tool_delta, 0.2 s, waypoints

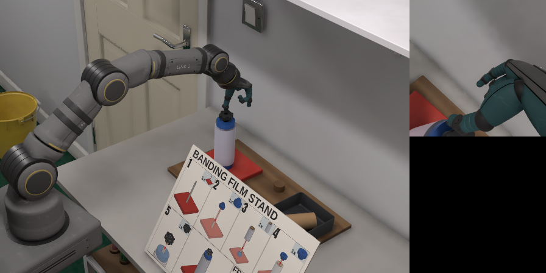R 111 1001 1607, 0 100 0, 80 0 60, 41, tips 22 3 103, 12 76 105, 5 36 62. Camera 2050, 1 57 82, 100 -2 0

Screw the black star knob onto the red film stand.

R481492500500500485499t493502500i500500500m500501499
